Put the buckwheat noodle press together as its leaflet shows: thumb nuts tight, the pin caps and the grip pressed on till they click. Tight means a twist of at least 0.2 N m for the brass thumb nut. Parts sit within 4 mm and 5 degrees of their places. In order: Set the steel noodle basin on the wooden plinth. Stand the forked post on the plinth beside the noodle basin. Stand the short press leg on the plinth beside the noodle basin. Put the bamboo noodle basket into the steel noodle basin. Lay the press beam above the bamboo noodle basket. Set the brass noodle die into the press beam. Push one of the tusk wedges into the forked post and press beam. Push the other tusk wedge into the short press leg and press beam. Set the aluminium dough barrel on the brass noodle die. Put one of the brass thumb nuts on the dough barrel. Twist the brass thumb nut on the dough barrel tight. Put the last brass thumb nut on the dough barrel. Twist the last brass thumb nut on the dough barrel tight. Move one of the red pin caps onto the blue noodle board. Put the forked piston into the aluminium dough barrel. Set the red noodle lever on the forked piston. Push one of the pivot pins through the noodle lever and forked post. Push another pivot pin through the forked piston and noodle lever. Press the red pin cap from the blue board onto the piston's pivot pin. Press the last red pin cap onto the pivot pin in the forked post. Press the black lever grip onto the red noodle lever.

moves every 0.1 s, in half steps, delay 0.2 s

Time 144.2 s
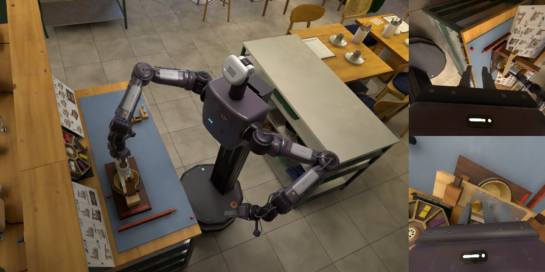C552 R437826447500600500567500426025e458736516 L572822383430569518428432486023e672754423

R501500508500562500500
R501500506
hold
hold
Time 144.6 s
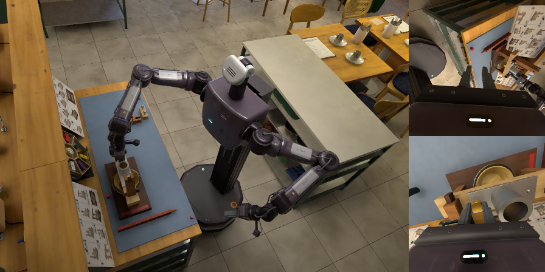C552 R436826448500600500525500403025e457739517 L572822383430569518428432486023e672754423

R500498504500500500500
hold
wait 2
R500500504500502500510
R500500504500496500507e503492494
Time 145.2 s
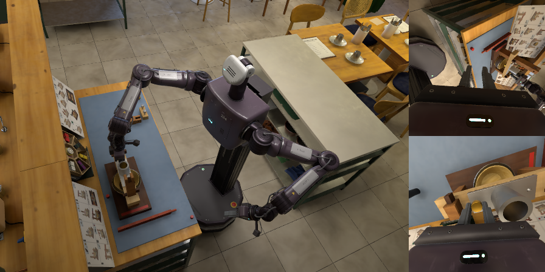C552 R436826448500600500524500403025e457739517 L572822383430569518428432486023e672754423

R501500506500456500500e507478489
R501500506500414500500
R500500502500394500500e508478487
R502500500500392500500
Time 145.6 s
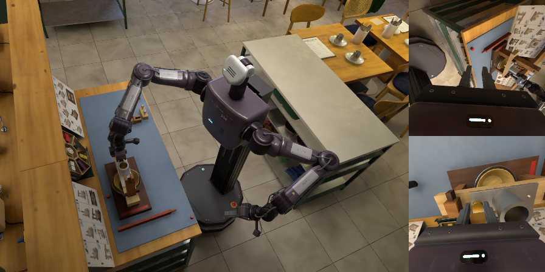C552 R436826448500600500553500415032e458735516 L572822383430569518428432486023e672754423

R502498502500392500500
R502498502500392500500
R502498502500392500500
R500498504500392500500
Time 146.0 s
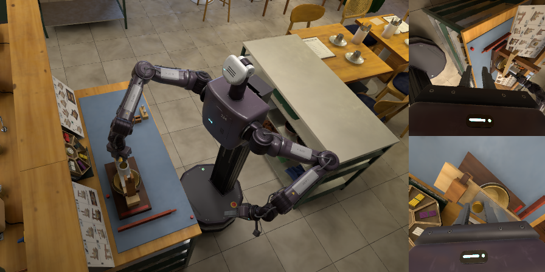C552 R437826448500600500598500482032e459731515 L572822383430569518428432486023e672754423

R500500504500394500500e503494496
R500500502500394500500e501500496
R500498504500392500500e500504498
R500498504500392500500e498506500
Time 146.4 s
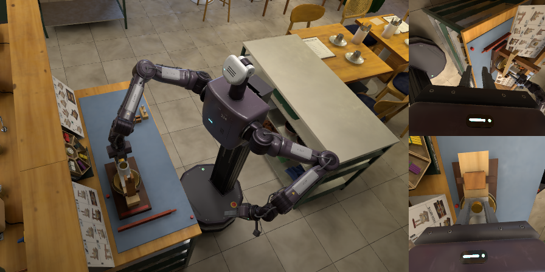C552 R437826448500600501580500560032e460729514 L572822383430569518428432486023e672754423

R502500504500394500500
R500498502498394500500e500502498
R500498502498392500500
R500500504500392500500e500502498
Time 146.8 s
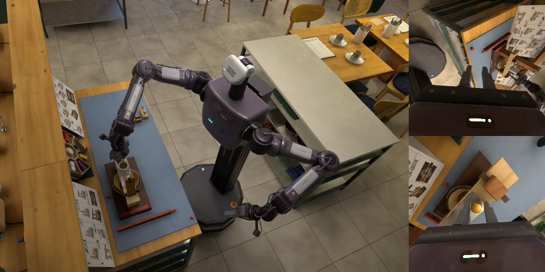C552 R437826448500600500510500600032e460729514 L572822383430569518428432486023e672754423

R500498504500392500500e498506498
R500500504500394500500
R500498504500392500500e500504498
R500498504500392500500
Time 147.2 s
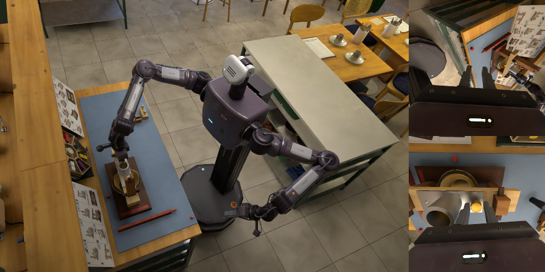C552 R437826448500600500433500575032e460729514 L572822383430569518428432486023e672754423

R499500504500394500500e500504498
R500498502500394500500e498508498
R500500504500392500500
R498498502498392500500e500502496
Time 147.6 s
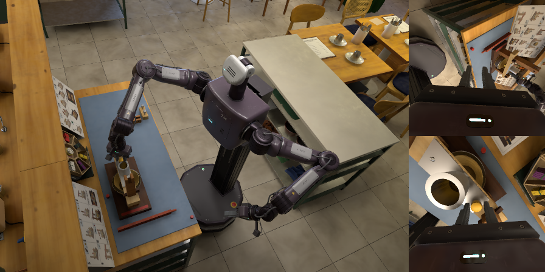C552 R437826448500600500400500502032e460730515 L572822383430569518428432486023e672754423

R500498502500392500500
R500500504500392500500e501502492
R500498502500392500500
R500500504500400500484
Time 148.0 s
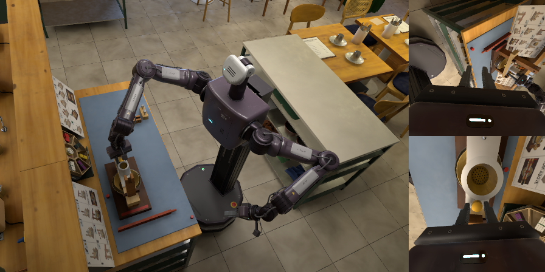C552 R437826448500600500432500427032e460729514 L572822383430569518428432486023e672754423

R500498502500436500500
R500498502500474500500
hold
hold
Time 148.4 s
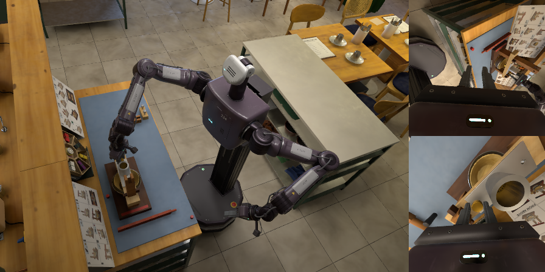C552 R436826448500600500476500403025e461726513 L572822383430569518428432486023e672754423

hold
hold
R503500506500546500500
R503500506500592500500
R500500504500606498500
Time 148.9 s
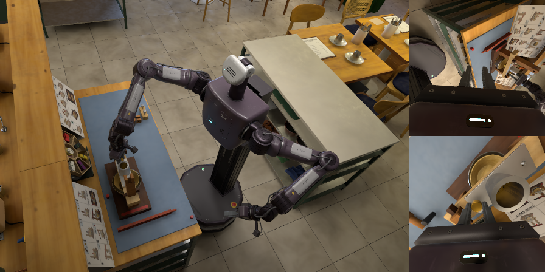C552 R436826448500600500462500407025e461727514 L572822383430569518428432486023e672754423

R500500504500608498500
R500500504498608500500
R500500502500606500500
R500500502500606500500
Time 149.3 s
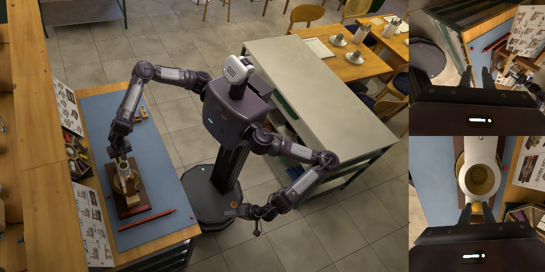C552 R437826448500600500406500465025e458733516 L572822383430569518428432486023e672754423

R500500502500608500500e500504498
R498500502498608500500
R498500502500608502500e500502500
R496500502500608500500e501500494
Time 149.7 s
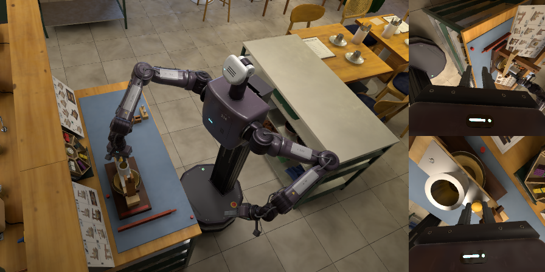C552 R437826448500600500411500545025e458736516 L572822383430569518428432486023e672754423

R496500502500608502500e503494494
R498500502500608502500
R497500504500608502500e500504498
R497500504500606500500e501498496
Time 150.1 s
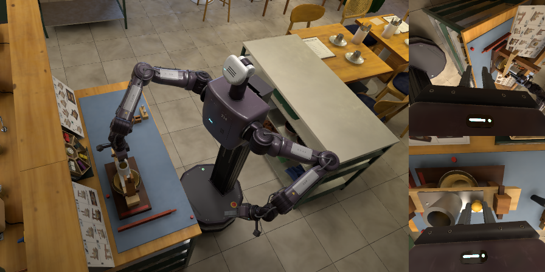C552 R437826448500600500473500596025e458736516 L572822383430569518428432486023e672754423

R497500504500606500500e503494494
R497500504500608502500e501500496
R497500504500608502500e501498496
R497500504500608500500
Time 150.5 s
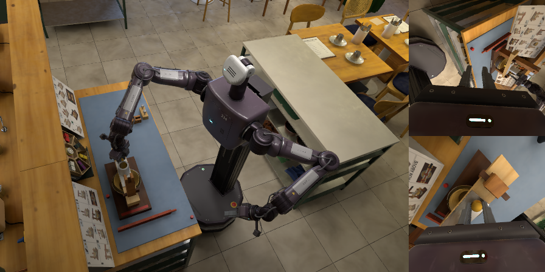C552 R437826448500600500552500585025e458736516 L572822383430569518428432486023e672754423

R497500506500608500500e501500492
R497500506500608500500
R499500506500608500500e501500494
R499502506502608500500e503498492
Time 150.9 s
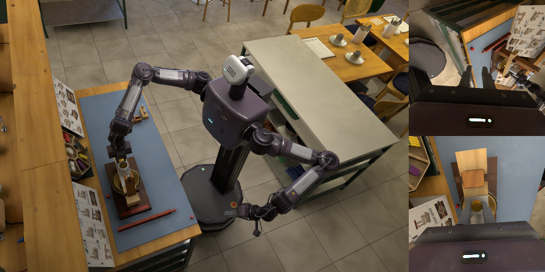C552 R437826448500600500598500519025e458736516 L572822383430569518428432486023e672754423

R499502506502606500500e501500494
R499500508500608500500e500502496
R499500508500608500500e501498496
R501500508500608500500e500506496
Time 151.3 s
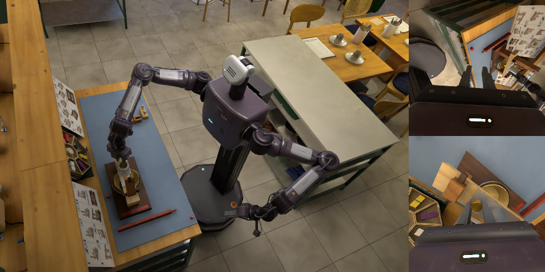C552 R436826447500600500581500441025e458736516 L572822383430569518428432486023e672754423

R501500506500600500500
R501500506500560498500
R501500506500520498500
hold
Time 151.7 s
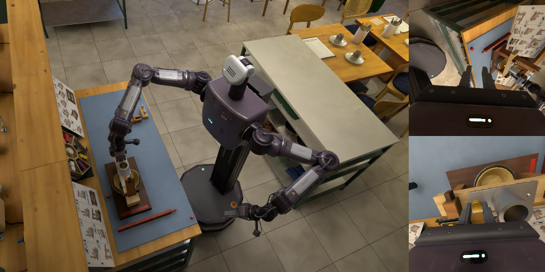C552 R436826448500600500526500403025e457738516 L572822383430569518428432486023e672754423

R501500506500500500500
hold
R501500506500500500510
R501500506500502500507
R501500506500496500500
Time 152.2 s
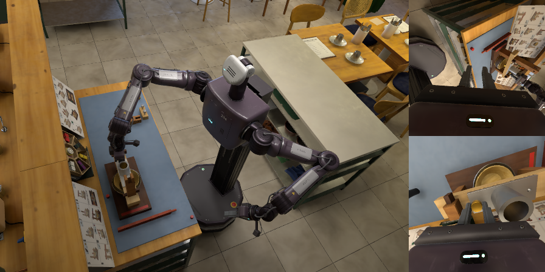C552 R436826448500600500524500403025e457738516 L572822383430569518428432486023e672754423

R503500506500456500500
R502498504500414500500e507480489
R502498502500396500500
R502498500500392500500
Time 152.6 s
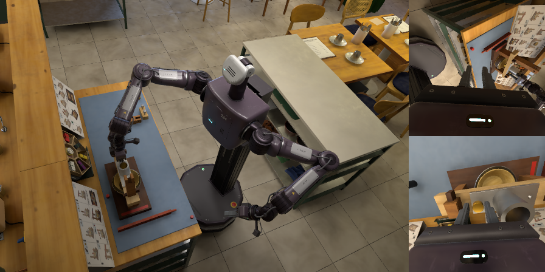C552 R436826448500600500553500415032e458736516 L571822383430569518428432486023e672754423

R500500502500392500500
R500500502500392500500e510476487
R500498502500394500500
R500498504500394500500e503494494
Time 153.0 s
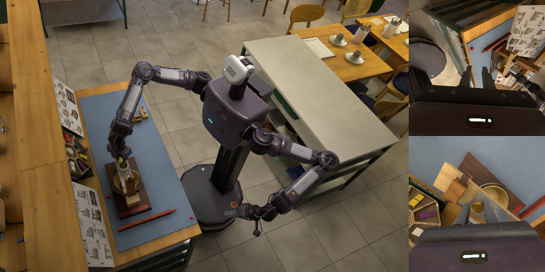C552 R437826448500600500598500483032e459731514 L572822383430569518428432486023e672754423

R502498504500392500500e500504498
R500500504500392500500
R500500502500392500500e501498496
R500498502498392500500
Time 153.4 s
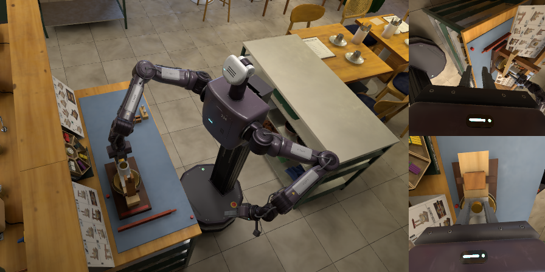C552 R437826448500600501580500560032e460730514 L572822383430569518428432486023e672754423

R500498504500394500500e498506500
R500498504500394500500
R500500504500394500500e500502500
R500498504500392500500e500504498
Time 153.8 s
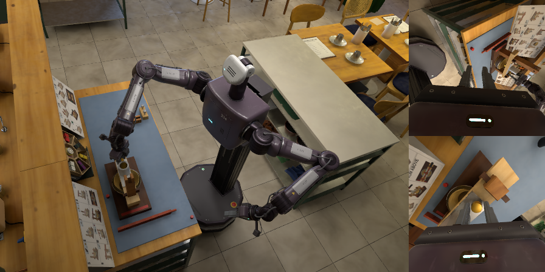C552 R437826448500600500510500600032e460729514 L572822383430569518428432486023e672754423

R500500504500392500500
R500498502498392500500e500502498
R500498504500392500500
R501500506500394500500e498506498
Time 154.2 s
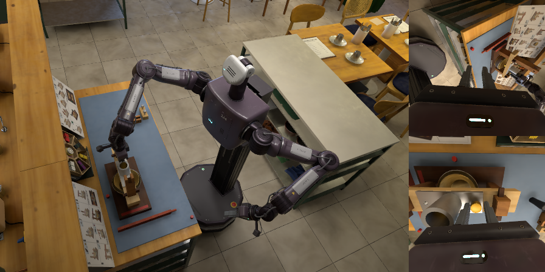C552 R437826448500600500433500574032e460729514 L572822383430569518428432486023e672754423

R500498502500394500500e498506500
R499500504500394500500e500502496
R500498502500392500500e500504496
R500498502500392500500
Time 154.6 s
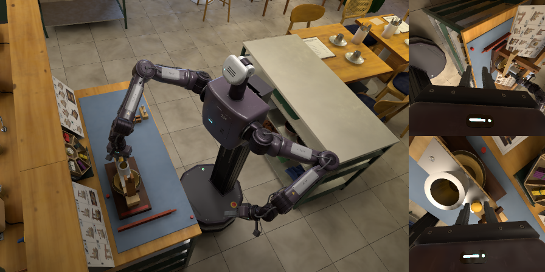C552 R437826448500600500400500502032e460729515 L572822383430569518428432486023e672754423

R500500502500392500500e501500496
R500498502500392500500
R499500504500394500500
R500498502500400500484
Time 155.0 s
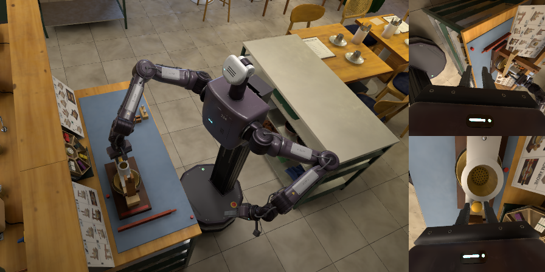C552 R437826448500600500432500427032e460729514 L572822383430569518428432486023e672754423

R502498504500436498500
R500498504500474498500
R499500504500492500500
R500500502
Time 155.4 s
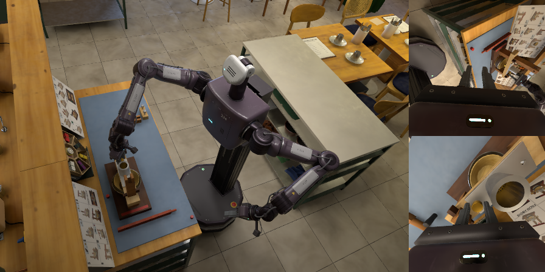C552 R437826448500600500475500403032e462726513 L572822383430569518428432486023e672754423

hold
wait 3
R503500506500546500500
R503500506500592500500
R502500504500608500500
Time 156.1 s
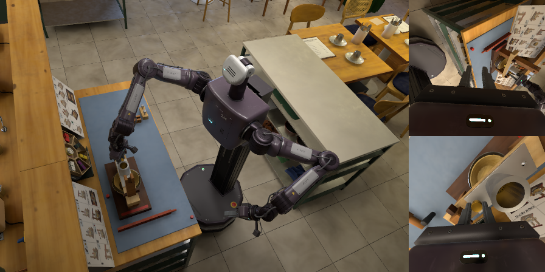C552 R436826448500600500472500404025e461726513 L572822383430569518428432486023e672754423

R500500504500608500500
R500500504500608500500
R500500504498608500500
R500500502498608500500
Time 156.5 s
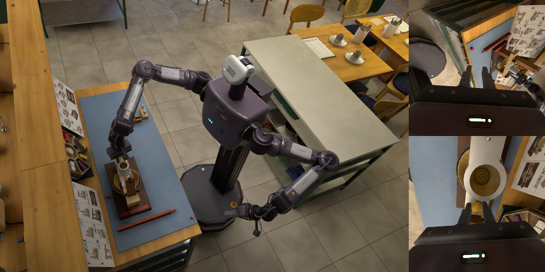C552 R437826448500600500411500455025e459732515 L572822383430569518428432486023e672754423

R500500502500608500500
R498500502500608500500e501502494
R498500502500606500500
R498500502500606502500e501498496
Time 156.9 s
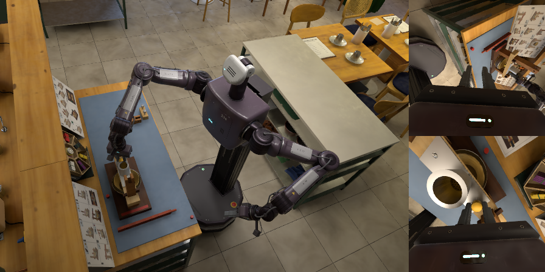C552 R437826448500600500407500536025e458736516 L572822383430569518428432486023e672754423

R498500502500608502500
R496500502500608502500e501498496
R497500504500608502500
R497500504500608502500e501498496
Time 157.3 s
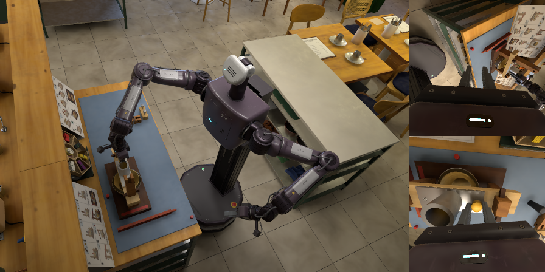C552 R437826448500600500463500593025e458736516 L572822383430569518428432486023e672754423

R497500504500608500500
R497500504500608500500e501498496
R497500504500608502500e503492496
R497500506500608502500e503492496
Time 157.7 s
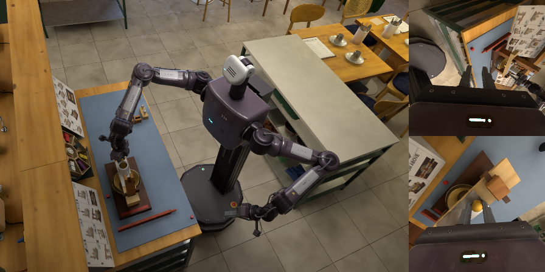C552 R437826447500600500543500590025e458736516 L572822383430569518428432486023e672754423

R497502506500606502500
R497502506500606500500e500504496
R499502506500608500500e501498494
R499502506500608500500e501498494
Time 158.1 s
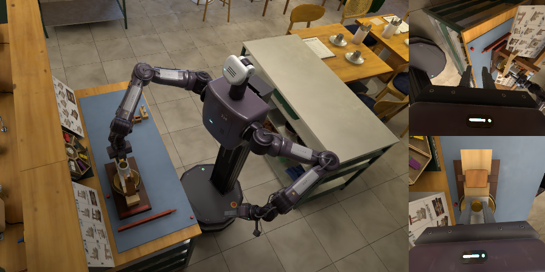C552 R437826447500600500595500530025e458736516 L572822383430569518428432486023e672754423

R499502506500608500500e501502494
R501502506500608500500e501500496
R501500508500608500500
R501500508500606500500
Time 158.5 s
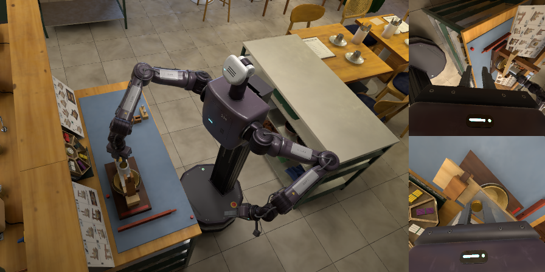C552 R436826447500600500586500449025e458736516 L572822383430569518428432486023e672754423

R501500508500600498510e496518500
R501500508500566498507
R503500506502520500500
R503500506502472500500
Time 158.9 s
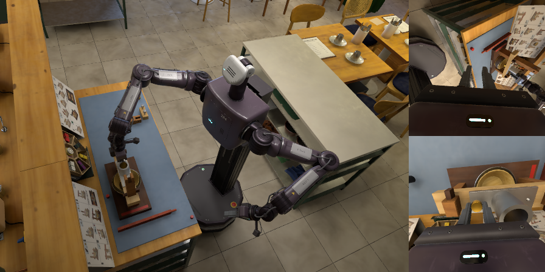C552 R436826448500600500528500404025e457739517 L571822383430569518428432486023e672754423

R501500506500436500500
R500498502500420500500
R502500502500418500500e506482487
R502500502500420500500
